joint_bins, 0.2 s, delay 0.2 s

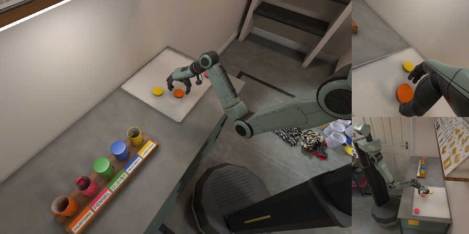R joints -19 18 107 19 -92 -26, 580 260 46, 0 0 -100, 62 78 0, 71, tips 19 11 149, 31 101 150, 8 101 150, -14 48 80. Torso joints 576. Base. Camera -76 526 822, 52 -20 -83, -31 -95 4

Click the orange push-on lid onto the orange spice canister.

128 127 126 128 131 127 157 128 128 128 128 128 128 128 128 128 128 128 128 128 128 128 128
